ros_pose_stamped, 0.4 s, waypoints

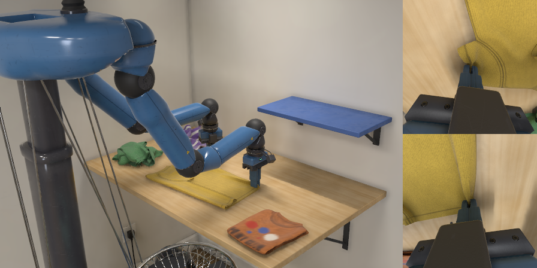R 576 -225 22, 0 0 -100, 100 6 0, 5. L 622 72 35, 0 0 -100, -90 44 0, 4. Base. Camera -617 -1297 815, 62 71 -34, 75 -67 -4
right_pose: {position: {x: 0.5761, y: -0.2248, z: 0.0221}, orientation: {x: -0.686, y: -0.728, z: 0.000, w: 0.002}}
right_gripper: {position: 0.0046}
left_pose: {position: {x: 0.6221, y: 0.0724, z: 0.0352}, orientation: {x: -0.530, y: 0.848, z: 0.000, w: 0.001}}
left_gripper: {position: 0.0038}
base: {forward: 0.0000, left: 0.0000, turn_left: 0.000}

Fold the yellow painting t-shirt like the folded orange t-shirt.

right_pose: {position: {x: 0.5745, y: -0.2250, z: 0.0284}, orientation: {x: -0.686, y: -0.728, z: 0.000, w: 0.002}}
right_gripper: {position: 0.0063}
left_pose: {position: {x: 0.6219, y: 0.0725, z: 0.0353}, orientation: {x: -0.530, y: 0.848, z: 0.000, w: 0.001}}
left_gripper: {position: 0.0000}
base: {forward: 0.0000, left: 0.0001, turn_left: 0.000}
